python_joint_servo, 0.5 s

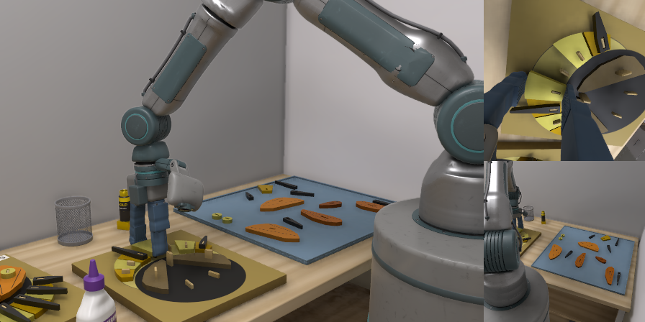R joints -46 48 95 5 42 -64, 415 417 43, -11 -2 -99, -96 -27 11, 62. Torso joints 281. Base. Camera -566 756 472, 86 -46 -24, -47 -88 0
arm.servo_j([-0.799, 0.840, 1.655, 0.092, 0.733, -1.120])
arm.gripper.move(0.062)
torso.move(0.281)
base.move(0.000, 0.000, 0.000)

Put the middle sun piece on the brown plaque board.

arm.servo_j([-0.799, 0.855, 1.653, 0.091, 0.722, -1.119])
arm.gripper.move(0.054)
